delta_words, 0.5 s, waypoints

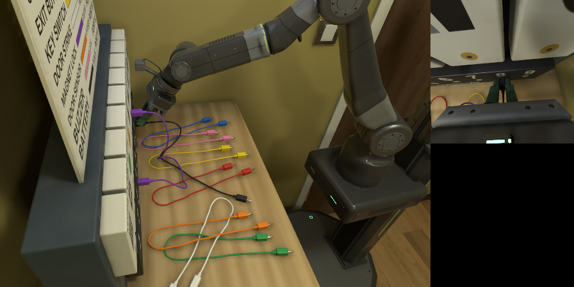R -176 554 680, -57 81 -13, -22 0 98, 13. Camera 643, 5 68 73, 100 -7 0

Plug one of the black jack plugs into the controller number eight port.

R away 1 tipaway 0 open 15
